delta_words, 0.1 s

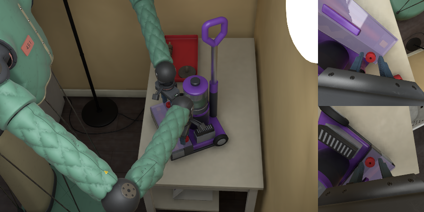R -22 1558 1057, 0 100 0, -32 0 -95, 42. L -88 1562 1248, 0 100 0, -67 0 74, 42. Base. Camera 1652, -7 78 62, 100 8 0

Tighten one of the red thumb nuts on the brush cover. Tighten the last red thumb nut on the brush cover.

R left 10 up 35 near 21 ccw 2 open 28 L left 14 up 26 away 6 ccw 5 open 28 B500500500
